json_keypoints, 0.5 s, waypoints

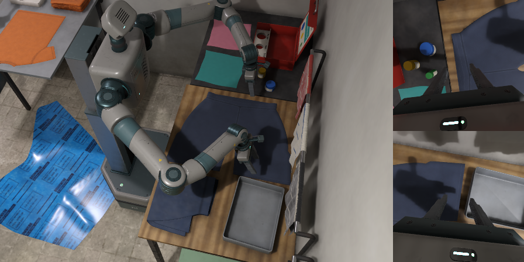R 721 -221 922, 39 1 -92, 1 -100 0, 70. L 649 230 923, 18 0 -98, 1 -100 0, 70. Base. Camera 670 -1045 2436, -14 52 -84, 97 23 -2
{"right": {"points": [674.3, -221.4, 1032.0, 720.8, -175.6, 921.7, 721.5, -265.8, 921.4]}, "left": {"points": [626.9, 229.9, 1041.0, 649.2, 184.5, 923.2, 648.4, 274.7, 922.9]}, "base": [0.0, 0.0, 0.000]}

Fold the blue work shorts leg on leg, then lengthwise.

{"right": {"points": [754.3, -213.3, 992.0, 806.3, -177.0, 883.8, 806.6, -250.0, 884.1]}, "left": {"points": [690.2, 231.1, 1003.2, 713.6, 194.3, 885.6, 713.0, 267.3, 885.3]}, "base": [0.1, 0.0, 0.000]}
